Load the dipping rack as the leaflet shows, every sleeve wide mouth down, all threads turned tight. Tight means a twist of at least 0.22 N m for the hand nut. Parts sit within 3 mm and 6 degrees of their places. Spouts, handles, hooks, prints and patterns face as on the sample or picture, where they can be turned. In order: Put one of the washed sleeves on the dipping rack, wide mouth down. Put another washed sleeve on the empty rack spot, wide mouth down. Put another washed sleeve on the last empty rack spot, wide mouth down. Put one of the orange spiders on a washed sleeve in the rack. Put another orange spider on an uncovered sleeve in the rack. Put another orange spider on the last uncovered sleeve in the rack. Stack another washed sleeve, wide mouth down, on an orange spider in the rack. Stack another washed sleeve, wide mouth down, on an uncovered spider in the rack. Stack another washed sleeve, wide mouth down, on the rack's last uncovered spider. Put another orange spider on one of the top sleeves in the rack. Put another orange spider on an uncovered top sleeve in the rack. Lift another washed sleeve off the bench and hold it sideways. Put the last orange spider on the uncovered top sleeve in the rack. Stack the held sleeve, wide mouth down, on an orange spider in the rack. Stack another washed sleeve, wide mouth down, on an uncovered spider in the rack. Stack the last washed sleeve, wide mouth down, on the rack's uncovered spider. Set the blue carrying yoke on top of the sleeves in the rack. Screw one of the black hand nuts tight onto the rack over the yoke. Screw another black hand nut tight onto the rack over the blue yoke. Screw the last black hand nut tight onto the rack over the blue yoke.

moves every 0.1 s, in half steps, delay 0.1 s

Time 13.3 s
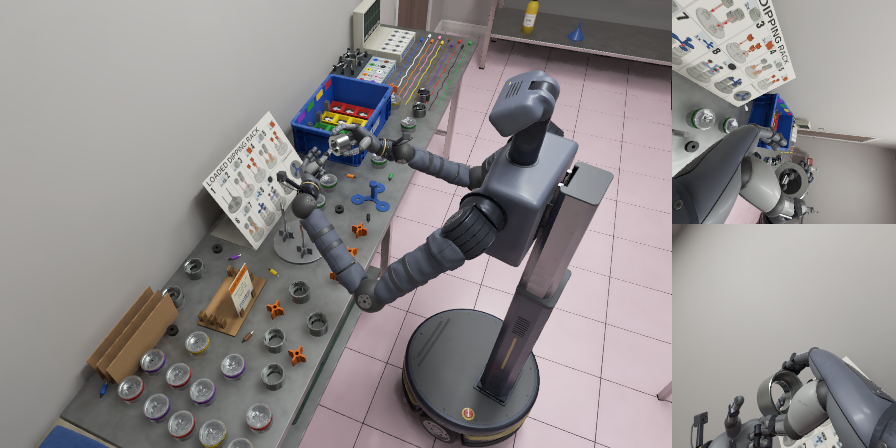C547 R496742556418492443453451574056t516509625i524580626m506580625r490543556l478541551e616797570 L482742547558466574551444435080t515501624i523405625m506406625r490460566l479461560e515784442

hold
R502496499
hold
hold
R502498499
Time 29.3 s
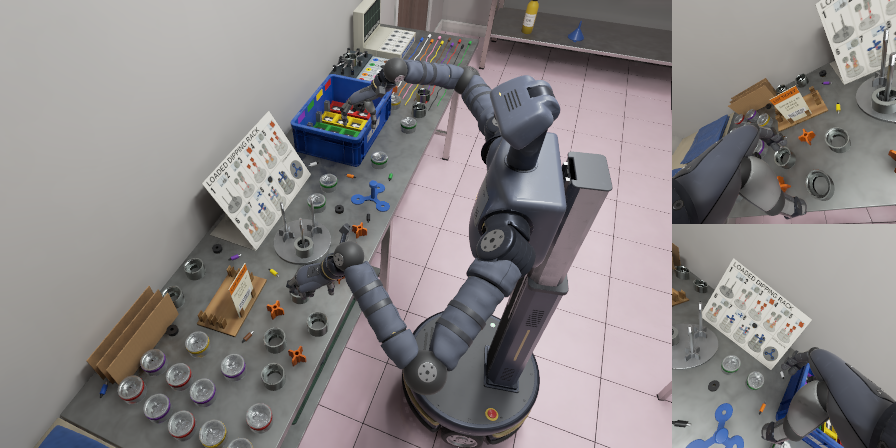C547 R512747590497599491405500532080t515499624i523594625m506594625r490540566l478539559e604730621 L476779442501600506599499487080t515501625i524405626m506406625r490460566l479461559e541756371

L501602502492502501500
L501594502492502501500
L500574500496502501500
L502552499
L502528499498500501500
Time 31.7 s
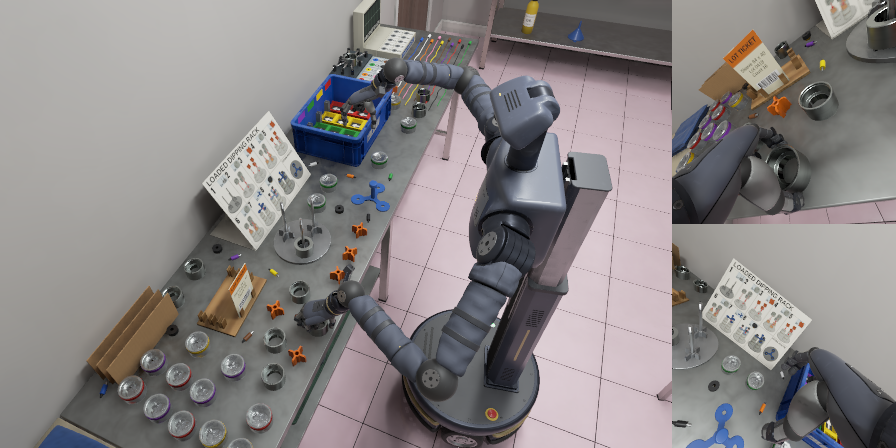C547 R512747590497599491405500532080t515499624i523594625m506594625r490540566l478539559e604730621 L476820442500600500599500485069t515495625i523409626m506411625r490460566l479461559e549769373

Lt500490500i500511500m500512500
Lt500490500i500512500m500512500
Lt500490500i500511500m500500499
Lt500490499i500501500m500504499r500500499l501500499
Lt501477497i499506499m500510497r500500497l501500497
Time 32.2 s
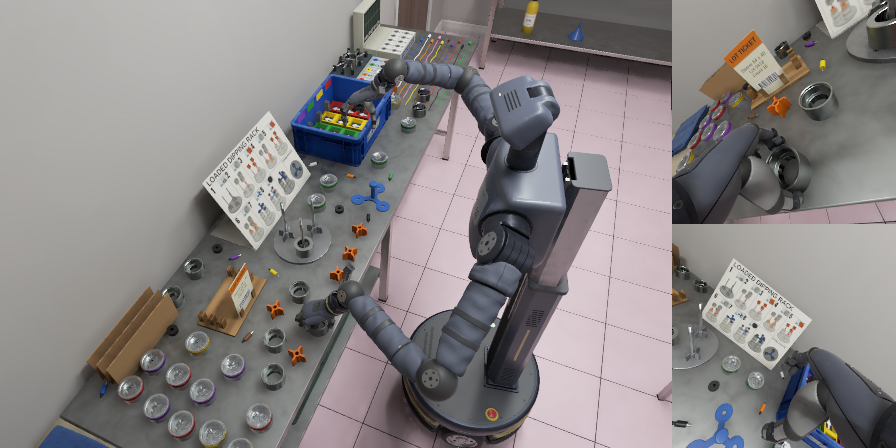C547 R512747590497599491405500532080t515499624i523594625m506594625r490540566l478539559e604730621 L476820442500600500599500485058t515491625i524418626m506418626r490460566l478461560e549769373

Lt502468494i498512499m500516497
Lt502470495i498514499r500500497l501500497
Lt502468493i499518498m500519496r500500497l501500497
Li499517498r500500497
L500500500r500500497l500500498
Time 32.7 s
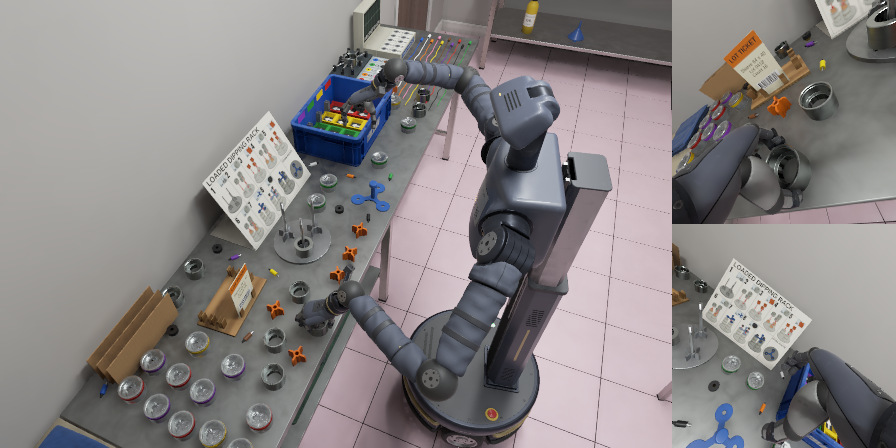C547 R512747590497599491405500532080t515499624i523594625m506594625r490540566l478539559e604730621 L476820442500600500599500485056t515489625i524417626m506418625r490460562l479461556e549769373

L500496500t502467493r500500497l500500498
R495500493493504498500 L500472500
R490502484483510495500 L500446500502500499500r500499498l500499498
R486502478476514494500 L499432503514496497500
R482504473473516491500 L503432508526492495500
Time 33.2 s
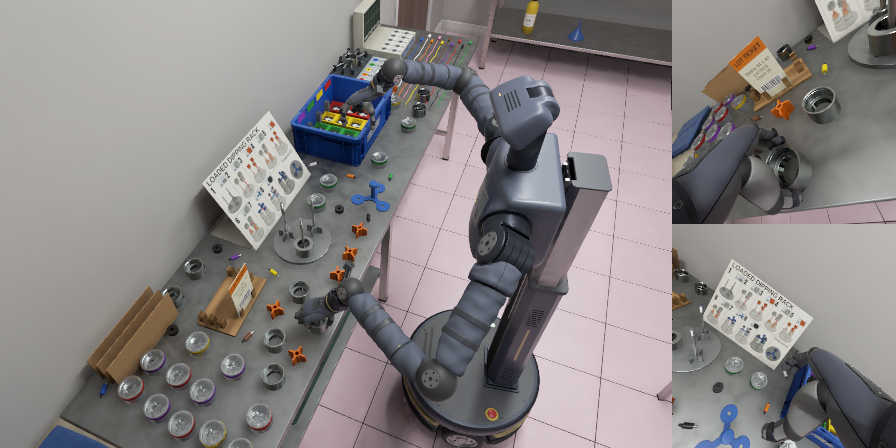C547 R510747587498598483407505536080t515499624i523594625m506594625r490540566l478539559e600731620 L476813442500600502599500485056t516489625i524418626m506418625r490460558l479460552e548766372

R481504471471516489500 L504434518531490493500r499499499l500499499
R481504471469518492500 L508438527534490494500
R481504471469518492500 L510442539537490495500
R481504471469518492500 L513444548537488495500r500498499l500499499
R481504471469518492500 L515444558537490495500
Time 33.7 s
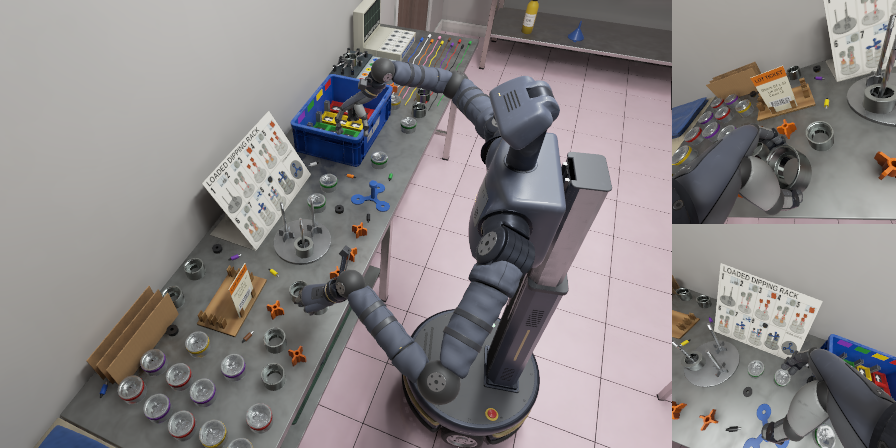C547 R506748579501591459414522546080t515499624i523594625m506594625r490540566l478539559e594733618 L477798449504596529600498494056t515489625i524418626m506418625r490459557l478459551e549764370

R481504471469518490500 L514446563537490495500
R481506471471518489500 L514448569537490497500e491520522
R481506471471518491500 L516450573535490498500
R483506470469518492500 L516452575535492498500
R483506470469516492500 L514454576538492499500
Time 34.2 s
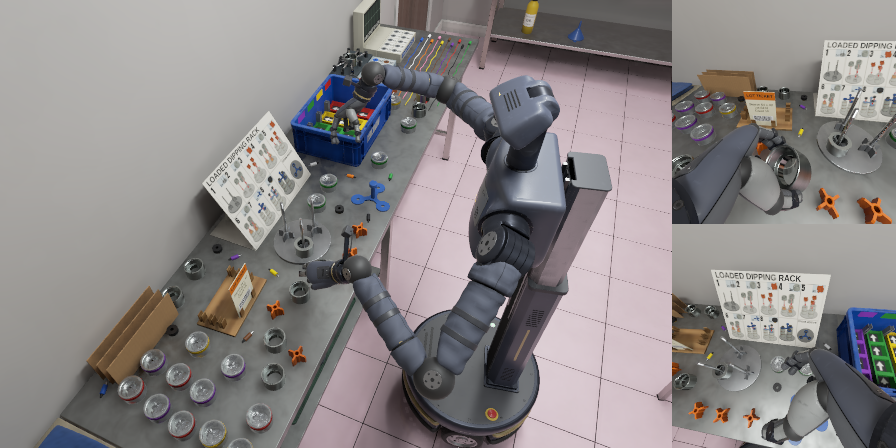C547 R500749569499574433426545550080t515499624i523594625m506594625r490540566l478539559e587737616 L481782470502579562600495503056t515489625i524418626m506418625r490457556l478458550e546771377

R482506468469516492500 L513456576538492499500t504467493i497516498
R482506468469518492500 L510458575538492499500
R482506468469518490500 L510462575536492500500
R485506469469518490500 L509464573537494502500
R485506469471518491500 L506466570539494501500
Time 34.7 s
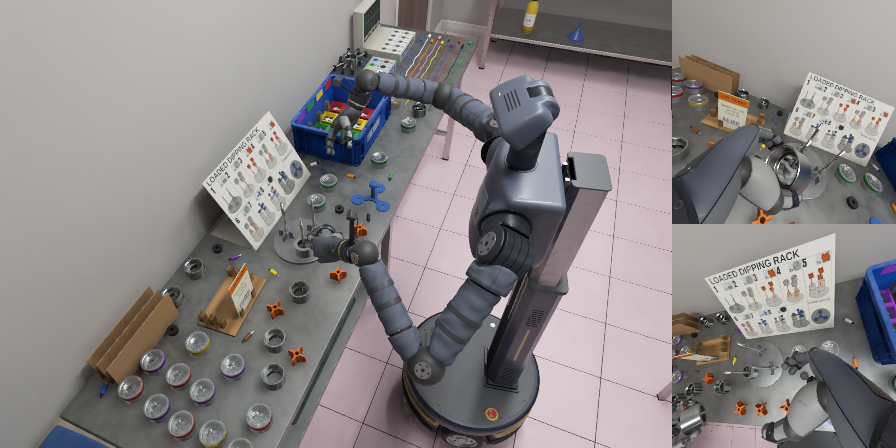C547 R495750561493554416437563546080t515499624i523594625m506594625r490540566l478539559e585740614 L484771489498556583599493508056t515489625i523418626m506418625r490457556l478458550e546781389

R484506467471518491500 L505468566539494501500
R483506466469518492500e496514495 L503470563539496501500
R483508466469518492500 L500472559537496502500e519538565
R484508467469518490500 L499474556537496502500e524534566
R484508467469518490500 L500474553539496501500e528532566
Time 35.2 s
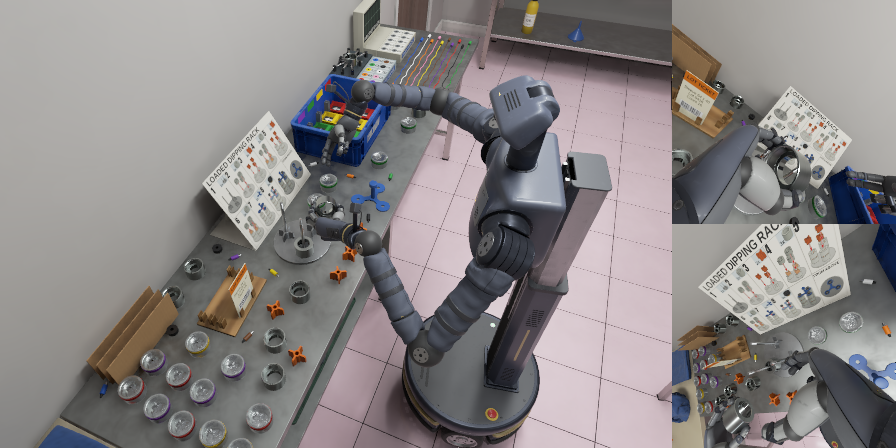C547 R490751551482530406451579535080t515499624i523594625m506594625r490540566l478539559e583745612 L484762508493524597599490509056t515489625i523418626m506418625r490457556l478458550e550793407

R484506467469518492500 L498476547537498502500e529530564
R485506465469518492500 L496478542535498502500e528524560
R485506465471516491500 L496482531529498502500
R484504467474516492500 L497486520522500501500
R488504472478514493500 L499492509
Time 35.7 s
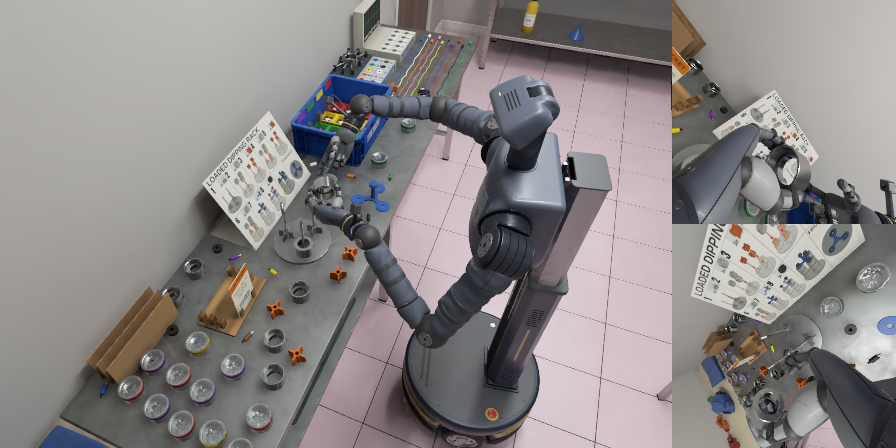C547 R484752542467503406464592516080t515499624i523594625m506594625r490540566l478539559e582752609 L483755521491490599599489508056t515489625i523418626m506418625r490457556l478458550e557800425

R493502479483508495500 L501496502
R497500491491504499500
hold
hold
hold
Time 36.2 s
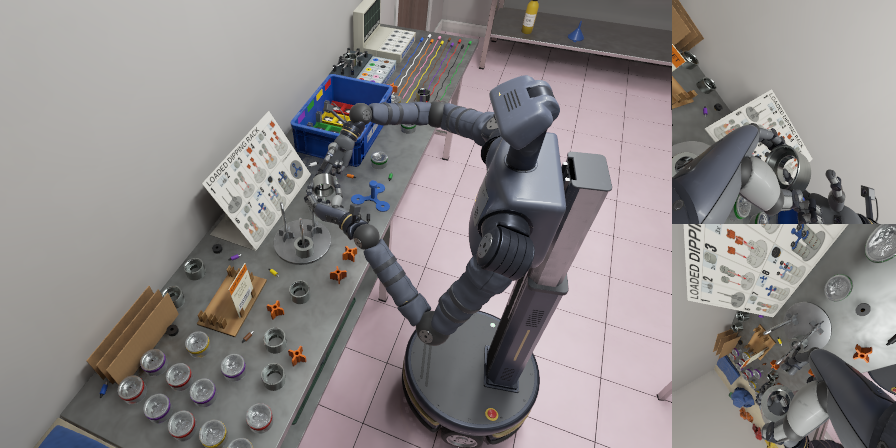C547 R482752538461495408467594509080t515499624i523594625m506594625r490540566l478539559e581754608 L483754521492487599599489507056t515489625i523418626m506418625r490457556l478458550e557801425

hold
hold
R499502498
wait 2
R502498499
hold
R505500490500502500500
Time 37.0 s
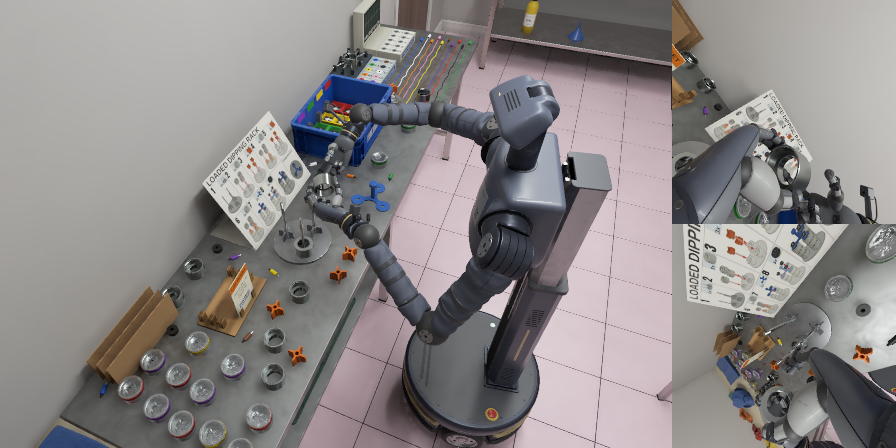C547 R482753538461495408467594509080t515499624i523594625m506594625r490540566l478539559e581754608 L483754521492488599599489507056t515489625i523418626m506418625r490457556l478458550e557801425

R506502470499504498500
R507504455499504498500t500504500i500498500m500498500
R506502451t500513501i500494501m500494500r500500499l501500499
R505504456t500504500i500498500m500498500r500500501l501500500
R505504466t500512500i500493500m500493500r500500499l500500499
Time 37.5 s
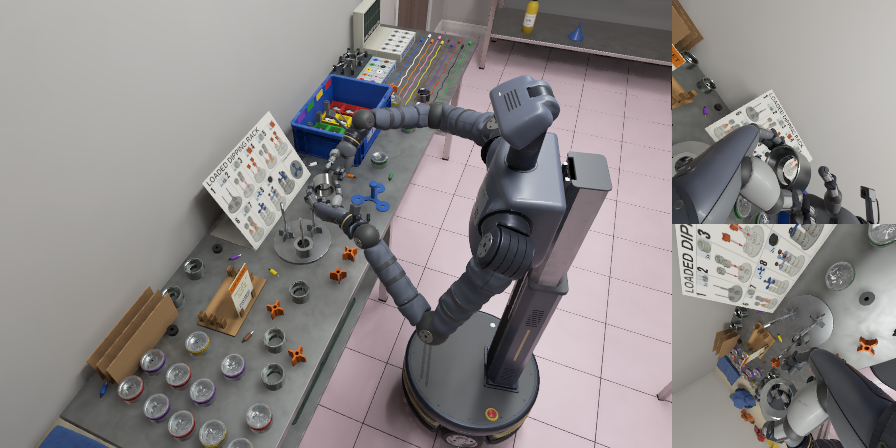C547 R483753529459495409468594509069t515506625i523591626m506591625r490540565l479539559e579755606 L483754521492488599599489507056t515489625i523418626m506418625r490457556l478458550e557801425

R503502478t500496499i500500499m501500500r500500501l500500501
R501500491t500496500
Rt500493500
R502498499t500497500i500501500m500501500
Rt500510500i500490500m500491500
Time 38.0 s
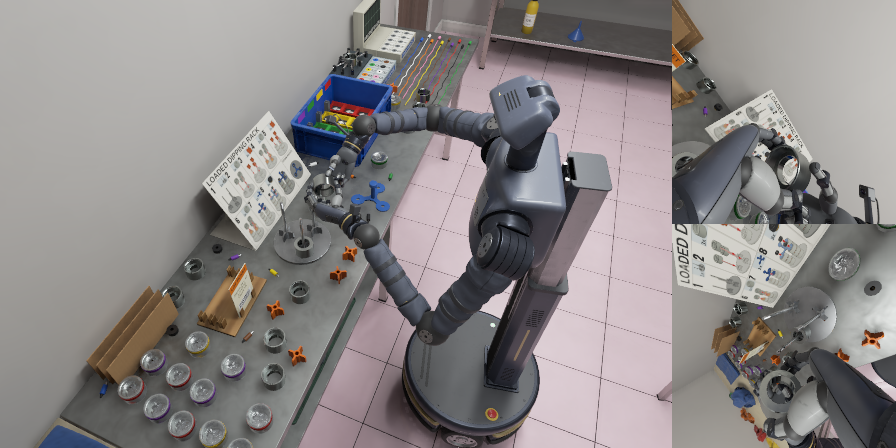C547 R483754525459495409468594509071t515504624i523590625m507590625r490540566l479539560e577756606 L483754521492488599599489507056t515489625i523418626m506418625r490457556l478458550e557801425

Rt500512500i500486500m500488500
Rt500512500m500488500
Rt500504500i500498500m500499500
Rt501517499i499493500m499495499r500500497l500500498
Rt502529495i499487499m499489497
Rt502531494i499484498m499486496r500500497l501500497
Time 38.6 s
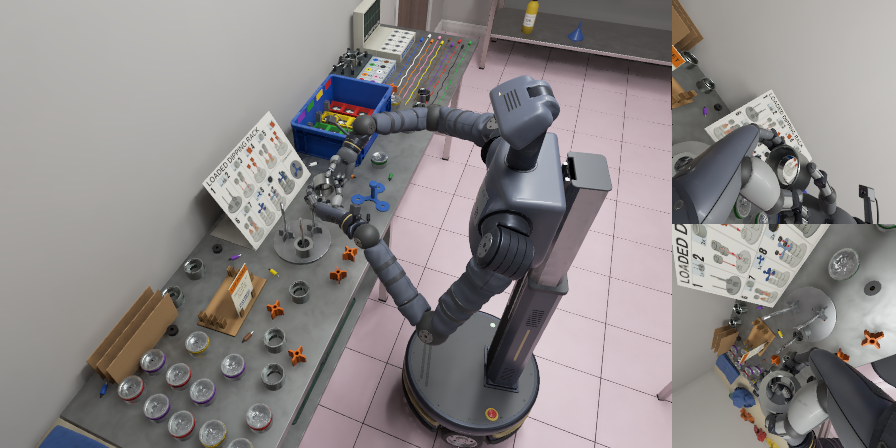C547 R483754525459495409468594509058t515510625i524583625m507584626r490540566l479539559e577756606 L483754521492488599599489507056t516489625i523418626m506418625r490457556l478458550e557801425

Rt502532493i499481498m500483496r500500497
Rm500482496r500500497l501501498
Rr500500497l500500498
Rr500500497l500500498
L502500499t501483498i499508499m500509498
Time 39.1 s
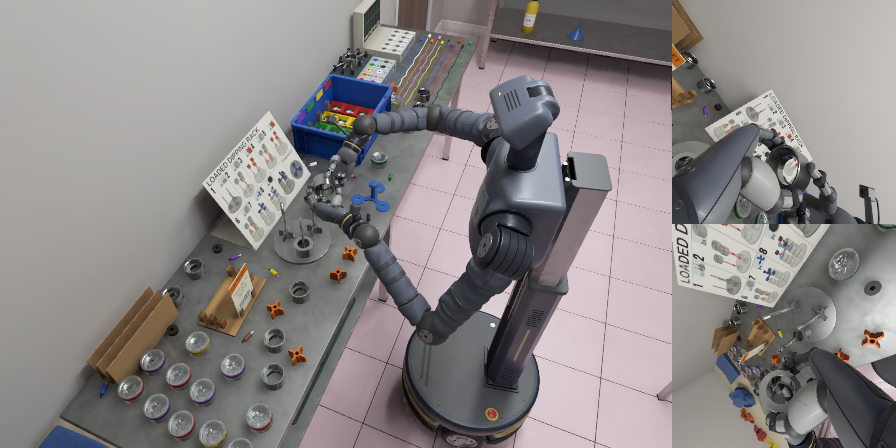C547 R483754525459495409468594509056t515512625i524583625m506583625r490540561l479540555e577756606 L483754521492488599599489507056t516489625i523418626m506418625r490457556l478458550e557801425

Rt502532493r500501497l500501498 Lt500499500i500501500m500501500
Lt500501500i500499500m500499500
Lt500502500i500497500m500497500
Rt503532493r499501499l500501498 Lt501503500i500496500m500496500
Lt501508500i500492500m500492500r500501502l500501501
Lt500510500i500490500m501490500r500503503l501502505
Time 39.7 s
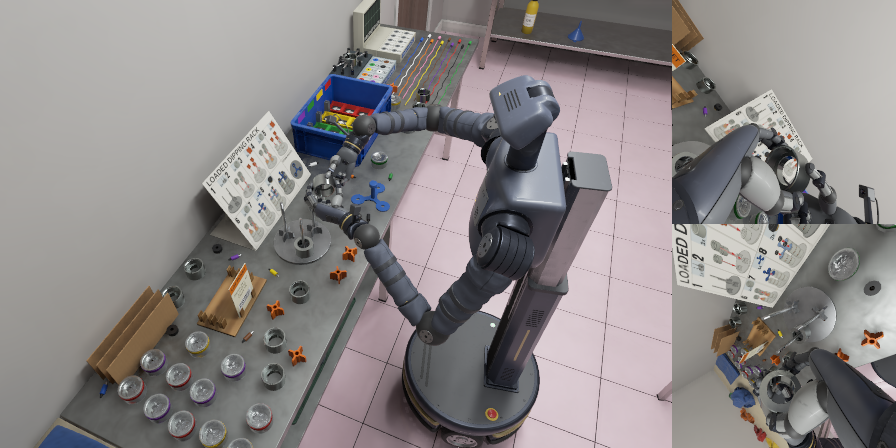C547 R483754525459495409468594509056t515512624i524583626m506583625r490542557l478541552e578756606 L483754521492487599599489507064t516493625i524413626m505414625r490457556l478458551e557801425

Ri498481497r500501499 Lt499507500i500494500m501493500r500502506l500502504
Lr500501504l501501505
Ll501501504
Lt500499500r500500502l501501504
Lr500500502l500500502
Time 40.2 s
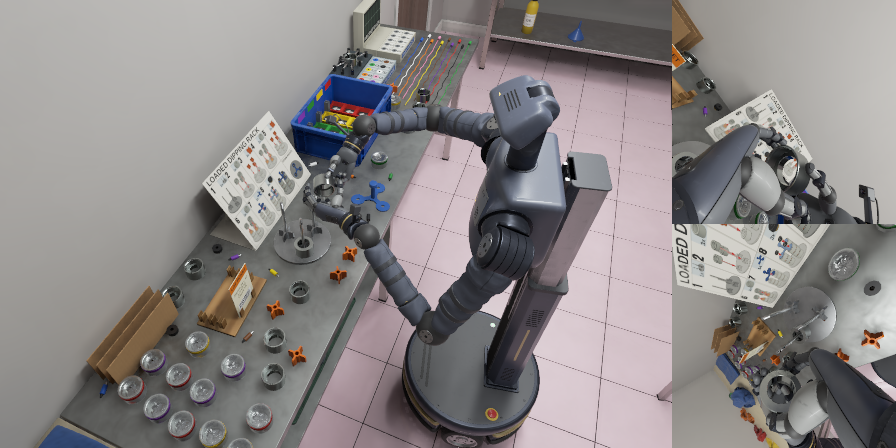C547 R483754525459495409468594509056t515512624i524583625m506583625r490542556l478542551e578756606 L483754521492487599599489507081t515502625i524406626m506406625r490460562l479461557e557801425

Lr500500502l500500502
Lr500500502l500500501
Lr500500502
L501498497r500500502
R500496506503500501500 L503500484
R499494520507500502500 L503504461
R499494526516500503500 L503504444494500500500
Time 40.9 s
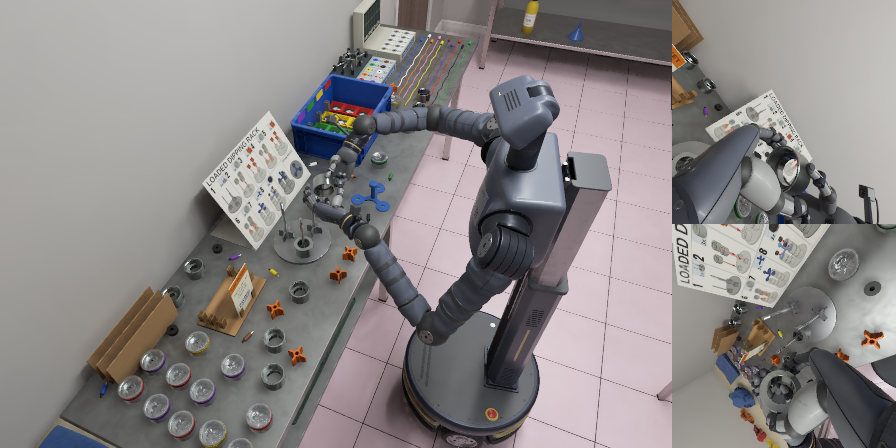C547 R483754526459496409467594511056t515512624i524583625m506583625r490542556l478542551e578755606 L483754519492488599599489507080t515501625i524406626m506406625r490460566l479461560e558801421

R497494520527498503500 L504500441480502503500
R495496515534496505500 L501498444467506503500
R491498512536498506500 L497496444463506503500
R491502510537498504500 L496494442463506503500e451436411
R491502510537498504500 L495492440463506503500
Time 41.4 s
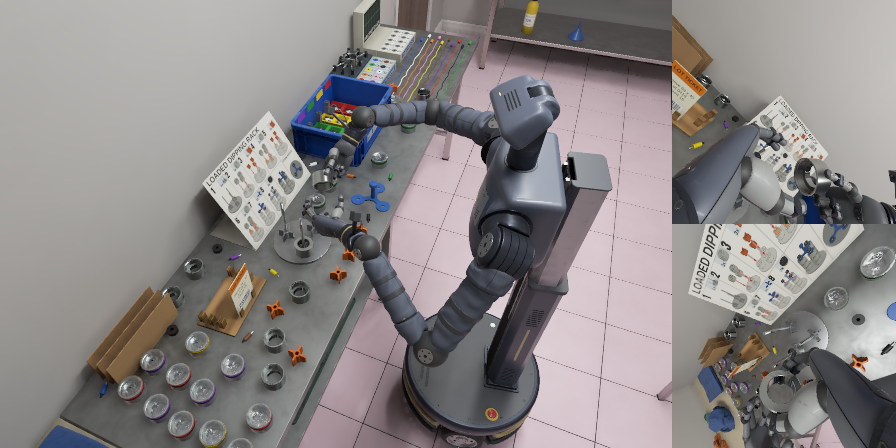C547 R482754531460516410464588532056t515512624i524583625m506583625r490542556l478542551e575750607 L483755505494508600599492506080t515501625i524406626m506406625r490460566l479461560e551793404

R491502510536498506500 L494490436463506503500
R489504506536498506500t504532493i498481497r500501500 L493488432463506503500
R488506507536498504500e475474490 L494488430463506503500
R486508507536498504500e475472490 L491488429463506503500
R487508505536496506500 L491488429463506503500
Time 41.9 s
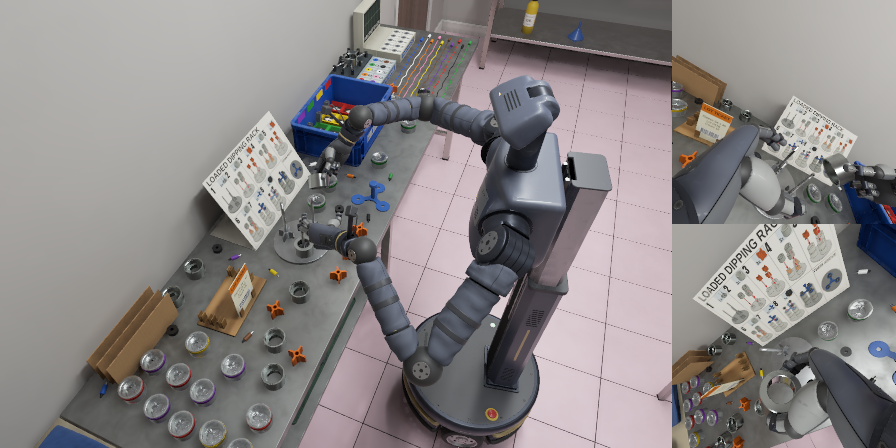C547 R478757534461547421459568561056t515512624i524583625m506583625r490543556l478542551e567742604 L481754485499544590600496503080t515501625i524406626m506406625r490460566l479461560e542770380

R487508505536496506500 L491486429461506503500
R489510504536498504500 L493486426461506503500
R488512502537498504500 L493486426463506503500
R489512500538498505500 L493488428463506503500
R489510500536498506500 L491488429463506503500
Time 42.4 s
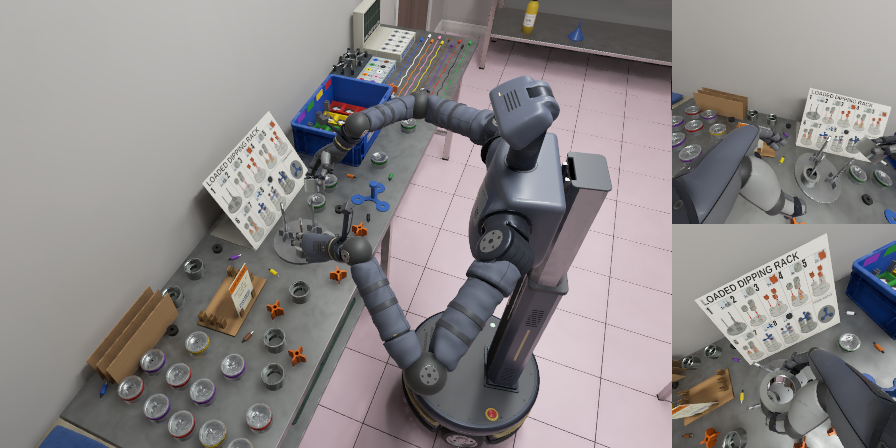C547 R474762536461569440454542578056t515512625i524583625m506583625r490543556l478542551e560738599 L479752465501573569600500498080t515501625i524406626m506406625r490460566l479461560e541754370

R492512501536498504500 L493488428463506503500
R492512501536498504500 L494486430463506503500
R495512498536498506500 L494488430463506503500
R497512497536498506500e477484477 L495490432463506503500
R499530498529498504500e482492481 L495490434463506503500
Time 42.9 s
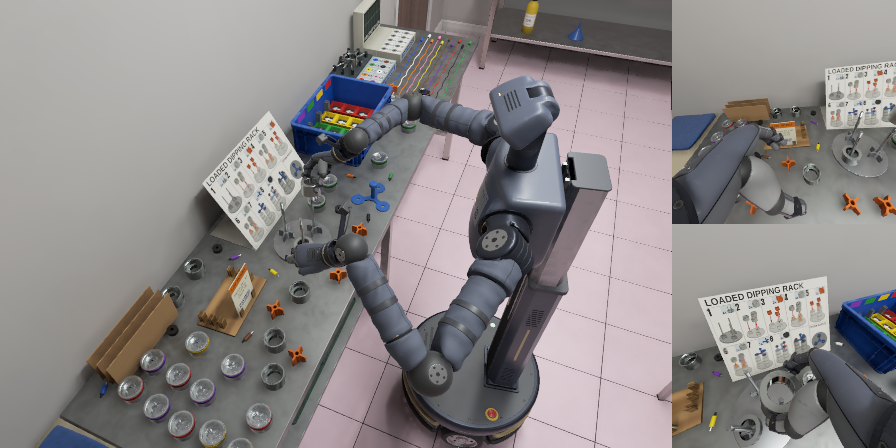C547 R472766537458584465451511587056t515511625i524582625m506583625r490543556l478542551e554735593 L477750445502592540600501493080t515501625i524406626m506406625r490460566l479461560e542744365

R501556497518498502500m500484497 L497490437463506503500
R502582499509500501500 L498492448467504503500
R501596502 L499494462475504502500
R501600502e505546492 L498496477484502502500
R502598499e508544493 L500498489
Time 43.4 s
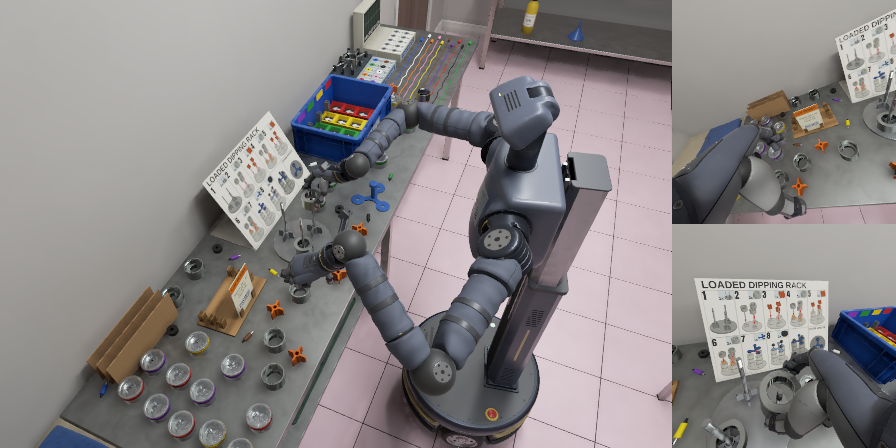C547 R472786537457587476451500587056t515511625i524582625m506583625r490543556l478542551e554744590 L476748430501599512599500488080t515501625i524406626m506406625r490460566l479461560e542740364

R504586499e505538490
R504566499
R502536499
R503512501
hold
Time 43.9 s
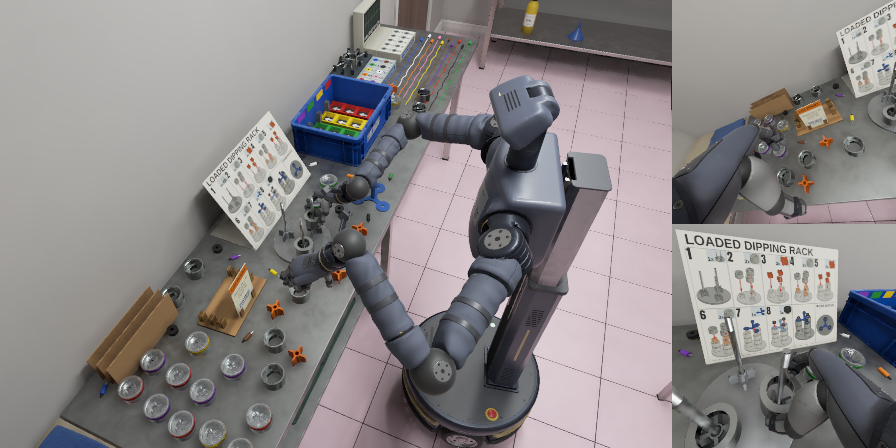C547 R472804537457587475451500587056t515511625i524582625m506583625r490543556l478542551e555751589 L476748429501599510599500488080t515501625i524406626m506406625r490460566l479461560e542739364

hold
hold
L500500500
hold
R500494500
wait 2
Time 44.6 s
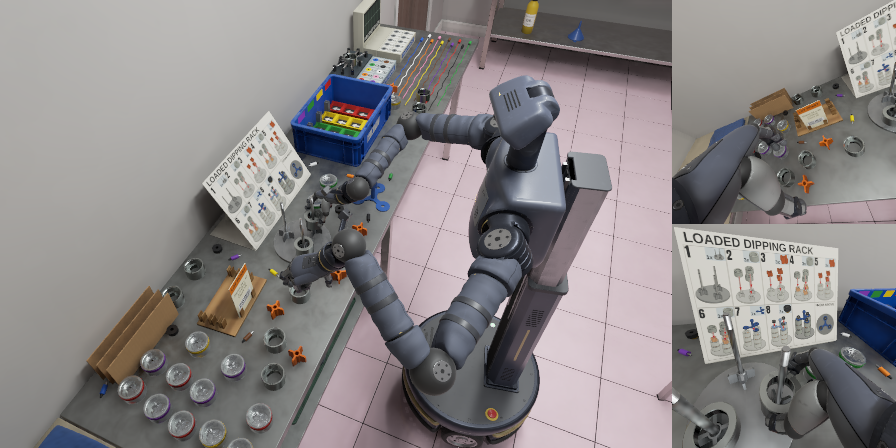C547 R472804537457587475451500587056t515511625i524582625m506583625r490543556l478542551e555751589 L476748429501599510599500488080t515501625i524406626m506406625r490460566l479461560e542739364

Rt502533493i498482498
hold
hold
R502504499503500497500
R501512497
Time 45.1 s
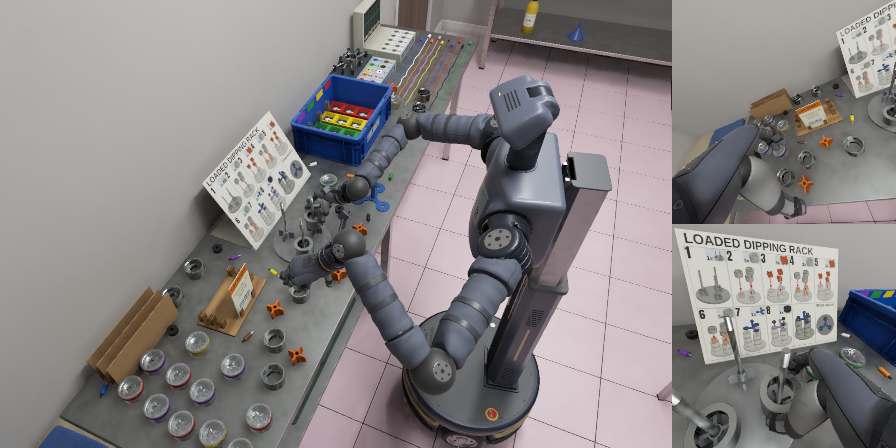C547 R472804537457587476451500587056t515511625i523582625m506583625r490543556l478542551e555751588 L476748429501599510599500488080t515501625i524406626m506406625r490460566l479461560e542739364

R501520497503500497500
R500524500
R500524500
R502520499
R503516501
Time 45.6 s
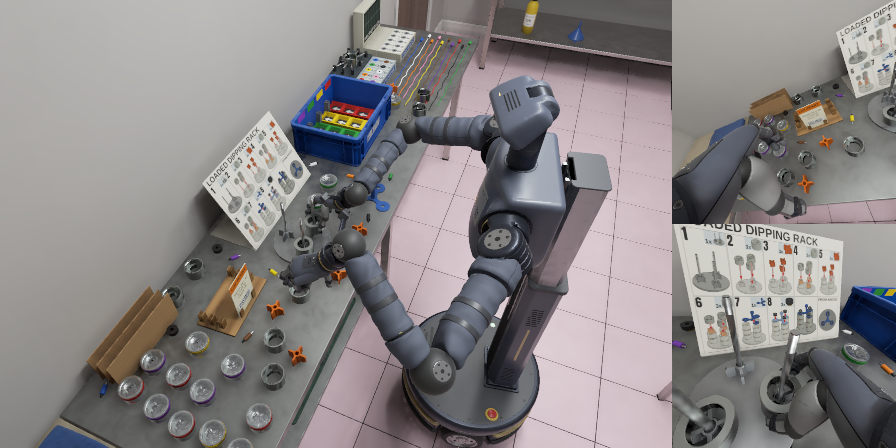C547 R472810536459588477451499587056t515511625i523582625m506583625r490543556l478542551e554753586 L476748429501599510599500488080t515501625i524406626m506406625r490460566l479461560e542739364

R503512501
hold
R502500499
hold
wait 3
R502502499e499494503
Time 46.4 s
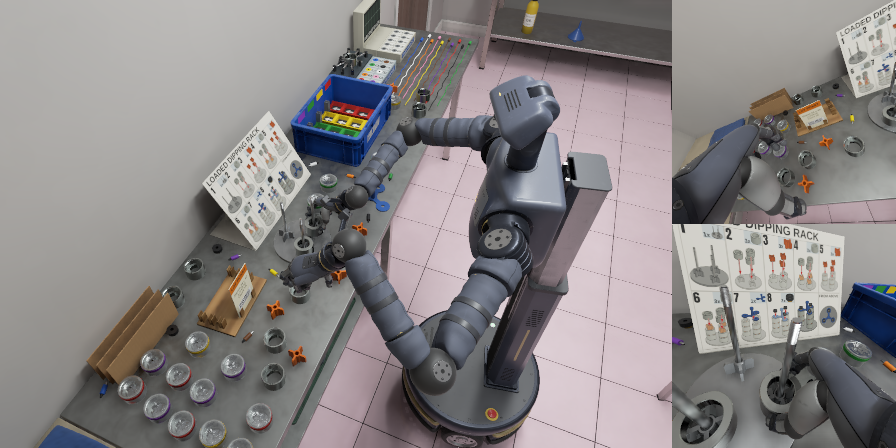C547 R472813537458588477451499587056t515511625i523582625m506583625r490543556l478542551e555755586 L476748429501599510599500488080t515501625i524406626m506406625r490460566l479461560e542739364

hold
hold
hold
Rt500517498i499491499m500492498 L495518515497502499500
Rt499500500i500500501m500499500 L489540529497504499500
Rt500498500i500501500m500501500 L482560545496506499500
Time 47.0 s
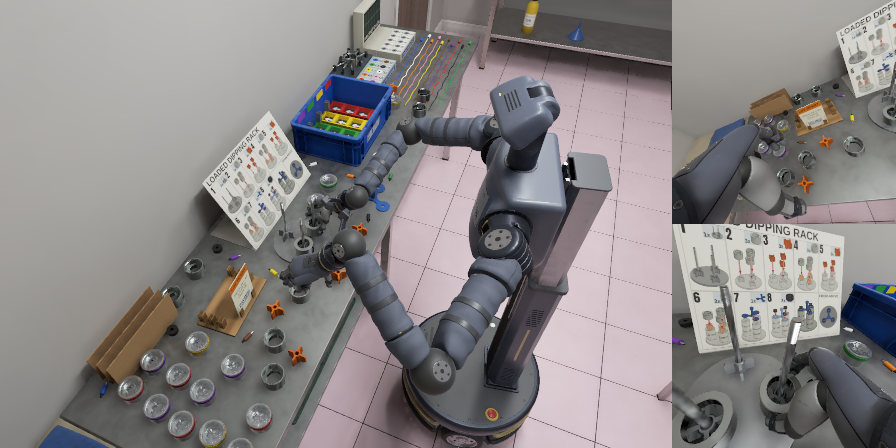C547 R472813536458588478451499587057t516511625i523583625m506583625r490543556l478542551e554754586 L475749430501600510599500488080t515501625i524406626m506406625r490460566l479461560e541740365

Rt500497500i500502500m500502500 L477572555496506501500
Rt500497500i500503500m500503500 L477576561496506501500
Rt500492500i500507500m500507500r500499502l500499501 L478576563496504501500e474536539
Rt500492500i500508500m500508500r500500504l501497503 L479576565496504501500e473534544
R501494502t500495500i500504500m500504500r500499504l501498505 L479576565496504501500e475536547
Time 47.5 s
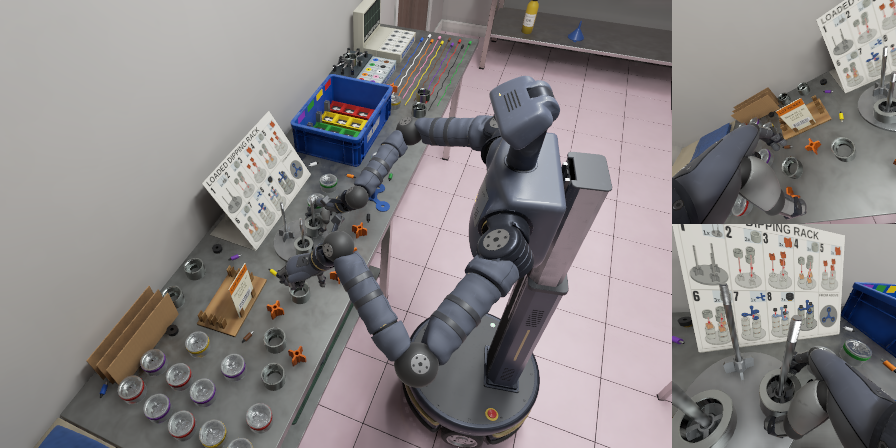C547 R472813536459588477451499587067t516506625i524588626m506588626r490543557l478541551e554754586 L470768444502600506598499483080t515501625i524406626m506406625r490460566l479461560e535749374

R506472504500498500500l500499503 L481576564496504501500
R510446511502494499500t500501500r500497504l500500502 L481574564496504501500
R518428527504484492500r500498504l500501503 L483574564496502501500
R523420547506474487500r500499505e531436561 L484576561496502501500
R526424567510468486500r500500502l500500503 L486578556
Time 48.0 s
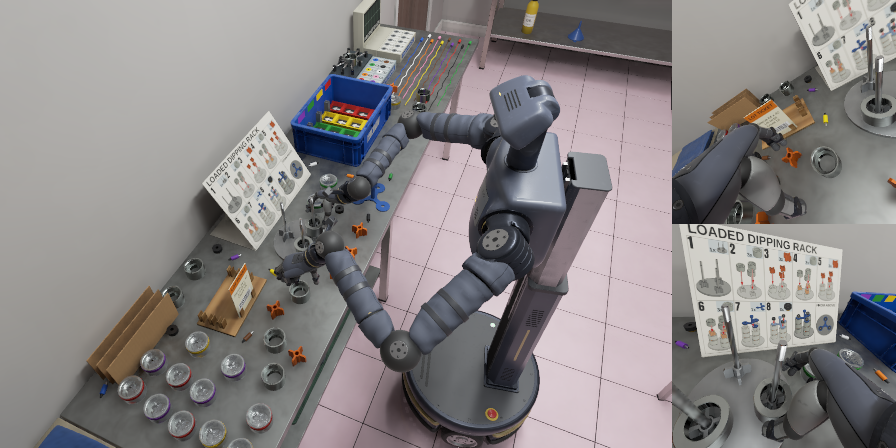C547 R475801540464590476444499583076t515502625i524592626m506592626r490540564l478540557e558745595 L464791463502600502598499479080t515501625i524406626m506406625r490460566l479461560e528761391

R529436581510466486500r500500501 L489576546497502503500
R532444588510468488500 L493564528
R533448592511470490500l501500501 L498546511
R533450590511470490500e573456550 L501526502
R534448588512472491500e570456541 L502508499
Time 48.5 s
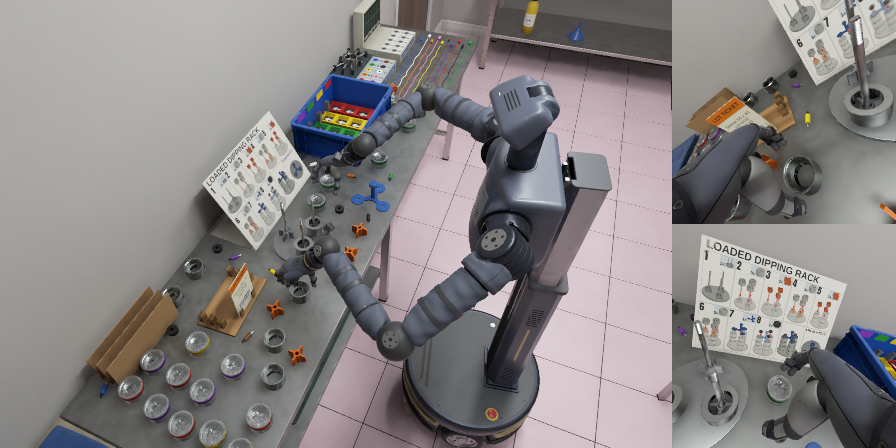C547 R484785563481596477422500563075t515502625i524592626m506592626r490540566l479539560e577732612 L462808471501600500598499478080t515501625i524406626m506406625r490460566l479461560e528768397

R534446588512472491500
R535444585512472491500
R535440581514472493500
R535438573514472493500
R527448556512478493500
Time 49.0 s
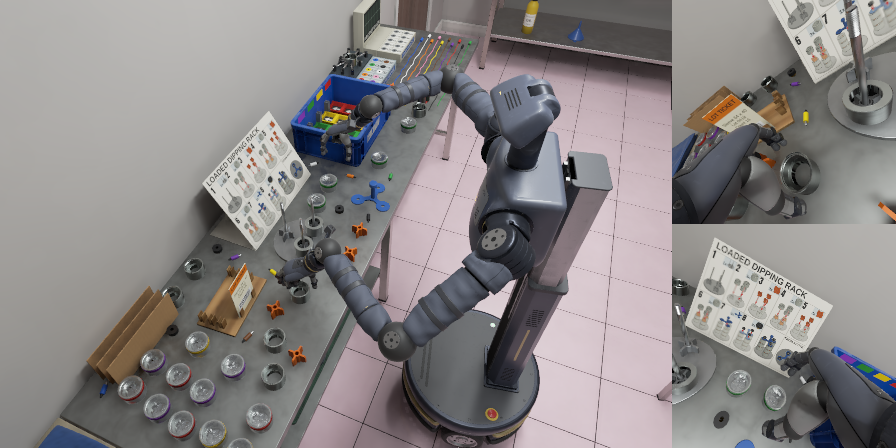C547 R494770586493599485409500540075t515502625i524592626m506592626r490540566l479539560e594724619 L462808471500600500598500478080t515501625i524406626m506406625r490460566l479461560e528768397

R518462538509484497500
R509482518
R502494506502498499500
hold
hold
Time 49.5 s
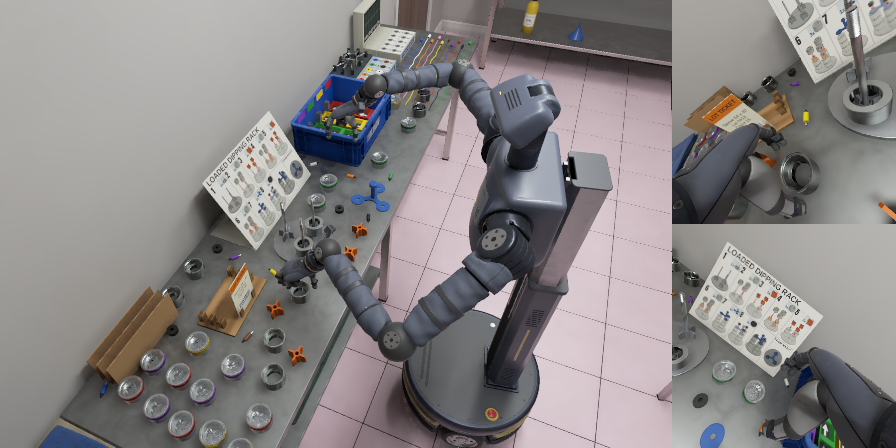C547 R497763593497599490405500531075t515502625i524592626m506592626r490540566l479539560e597723620 L462808471500600500598500478080t515501625i524406626m506406625r490460566l479461560e528768397

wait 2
L498518501
L496536499500498500500t500497500i500503500m500504500
L497544499t500496500i500504500
L500540500t500498500i500501500m500501500
L502534499t500488500i500505500m500506499r500500498l500500498e502508499
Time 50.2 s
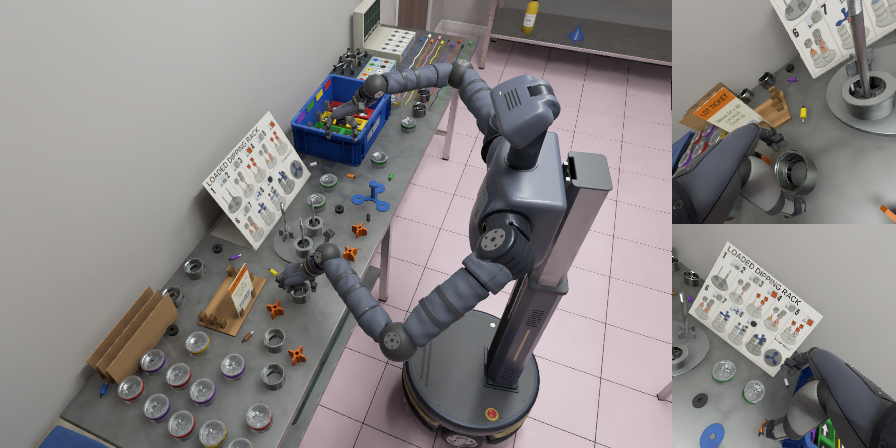C547 R497763593497599490405500531075t515502625i524592626m506592626r490540566l479539560e597723620 L461814471500600500598500479075t515498625i524408626m506409625r490460566l479461560e529770398

L502526499t500498500i500501500m500502500r500500499l501500500
L499514498t500491500i500505500m500506500r500500498l500500499
L500506500t500505500i500498500m500498501r500500501l500500501
Li500498500m500497500
Lt500503500i500503500m500504500
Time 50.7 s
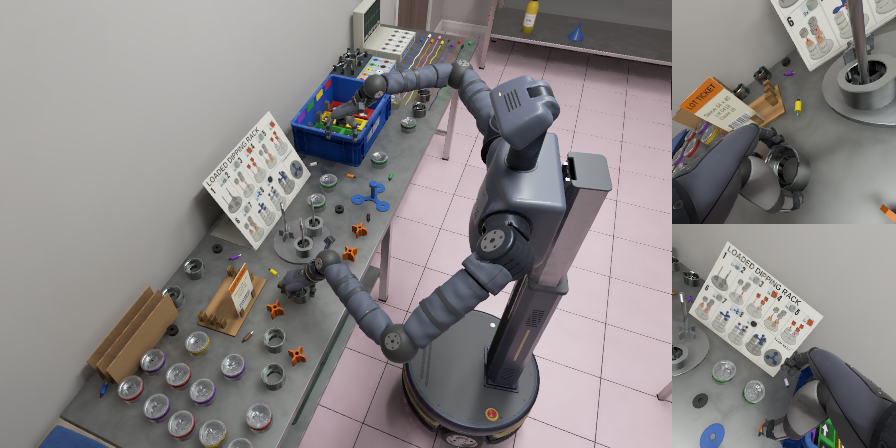C547 R497763593497599490405500531075t515502625i524592626m506592626r490540566l479539560e597723620 L461820471500600500598500479066t515493625i524411626m506412626r490460565l478461559e530771398

Lt500503500i500511500m500512500
Li500511500m500512500
Lt500501500i500501500m500500499
Lt500492500i500499500m500500499r500500499l501500499
Lt501478498i499505499m500507498r500500497l501500497
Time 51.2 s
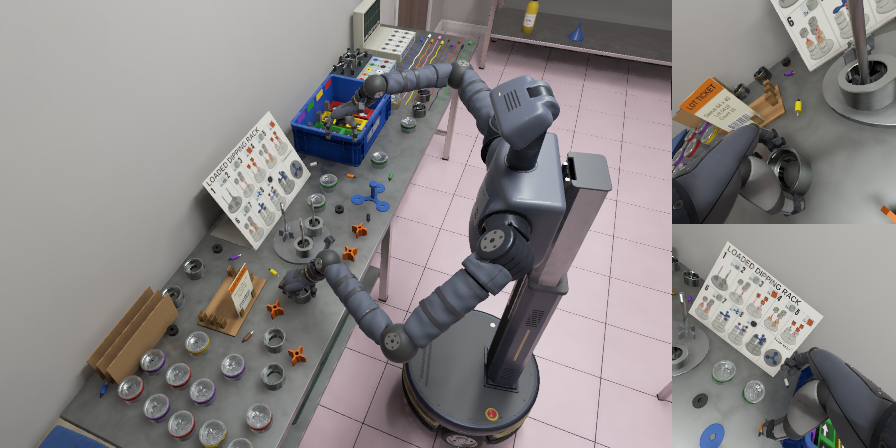C547 R497763593497599490405500531075t515502625i524592626m506592626r490540566l479539560e597723620 L461820471500600500598500479062t515497625i524420626m506420625r490460566l478461560e530771398

Lt502468495i499513498m500514497
Lt502469495i499514498m500515497r500500497l501500497
Lt502468494i499518498m499519496r500500497l501500497
Lt501468494
Lr500500497l500500498
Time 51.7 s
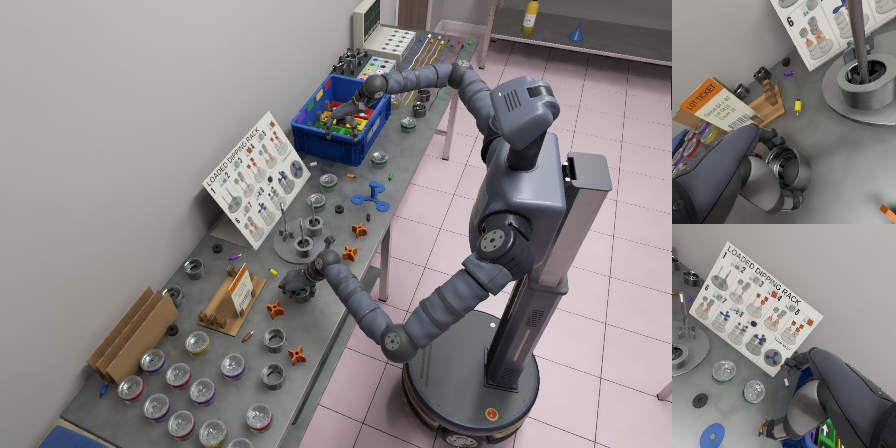C547 R497763593497599490405500531075t515502625i524592626m506592626r490540566l479539560e597723620 L461820471500600500598500479056t516491625i524419625m506420625r490460562l479461556e530772398

Li499516497l500500498
Lt501466493r500499497
R499498498498500501500t500498500i500502500m500502500e502490499 L500494500
R495496491491502499500e493492498 L500472500m500516496l500499499
R490494484482504496500 L500448500503500501500
R487494475473504495500 L500438500511498502500r499499499l500499499
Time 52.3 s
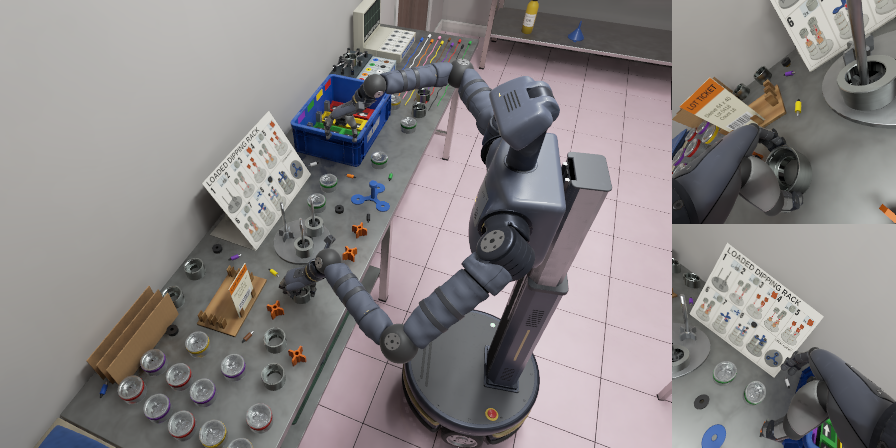C547 R496763592497599487405501532078t515500625i524594626m507594626r490540566l479539560e597722619 L461818471500600500598500479056t515491624i524420625m506421625r491459558l479461552e530771398

R483492470466506495500 L504442501523496505500
R481490466464508494500 L506448506532496506500
R481490466464508494500 L510454511534496507500m500517495r500499499l500499499
R481492466464506496500 L512454517537496508500
R480492469464506496500 L514452522537496508500
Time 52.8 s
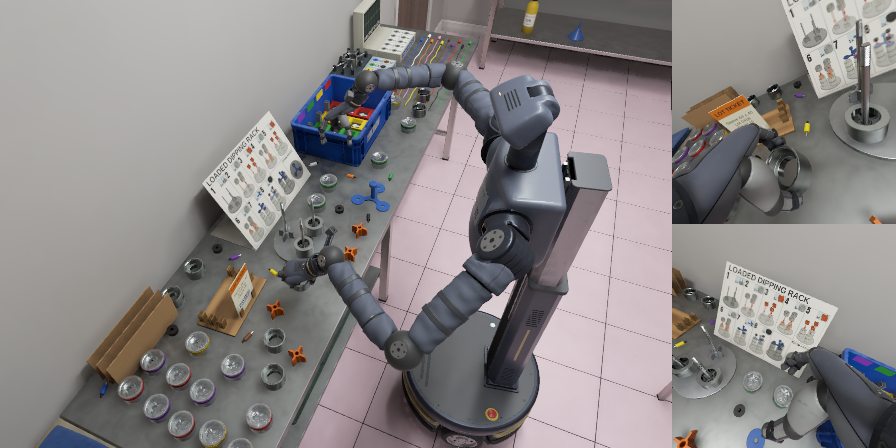C547 R492760583501591459408516535079t515500625i524594626m507594626r490540566l479539560e591724618 L462804473496598521598508483056t514491624i524420625m506421625r490458557l478459551e533770391

R481492466464506494500 L516452528535496509500
R481492466464508494500 L516452533535496509500t504466494r500499500
R481492466464508494500 L517452536537498508500
R481492466464506494500e483508493 L518452538537498508500
R481494466464506494500 L517452541535498509500
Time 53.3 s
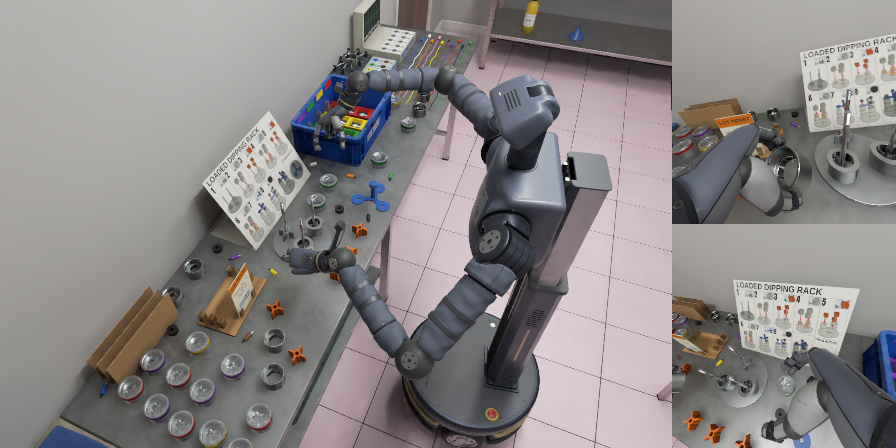C547 R486757572501570428412534532079t515500625i524594626m507594626r490540566l479539560e585727616 L466790484487583555597521492056t515492624i524421625m506421625r490457556l478459551e540775389

R481494466464508496500 L516450545535498509500e514528516
R481494466464508496500 L517450547538500510500e514530522
R481494464462508495500 L514452546538500510500
R483494464462506495500 L513454548535500509500
R483494464464506494500 L511452549535500509500
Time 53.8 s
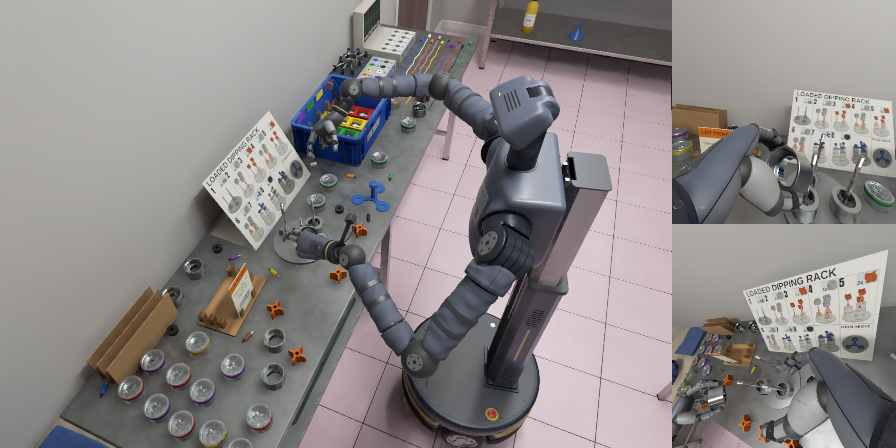C547 R480755562499541409416549523079t515500625i524594626m507594626r490540566l479539560e581732614 L470776497480559579595530502056t515492624i524421625m506421625r490457556l478459551e544785396

R483494464464508494500 L511454549535500509500
R483494464464508494500 L509456548537502508500
R483494464464506496500 L506456547537502508500
R483494464464508496500 L506458547535502509500
R482496462464508494500 L504458545535502509500
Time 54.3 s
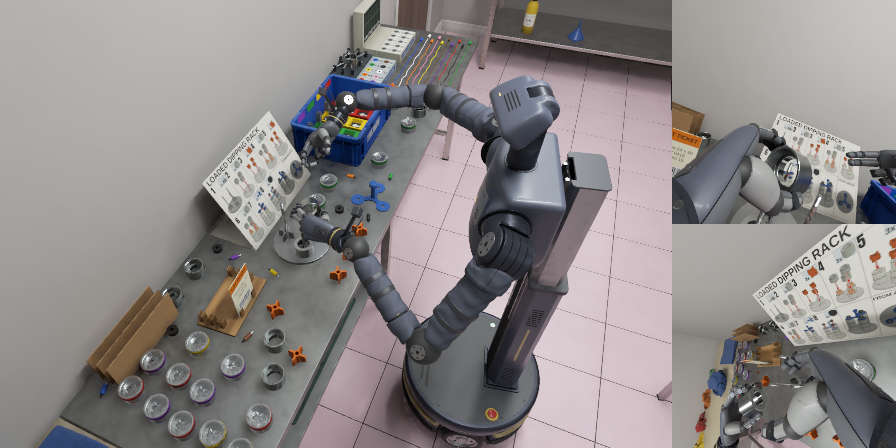C547 R476752553495512401419558511079t515500625i524594626m507594626r490540566l479539560e578739611 L472764509478531592593535510056t514492624i524421625m506421625r490457556l478459551e548793409

R482496462464506494500e486526486 L501460544537502508500
R482496462464506494500e486530484 L500462540537504508500
R485494463466506495500e489540481 L501466538534504507500
R488494468473506497500e491540482 L499470528525502506500
R493496479482504496500e495532485 L501478521518502504500t505466494i498515498
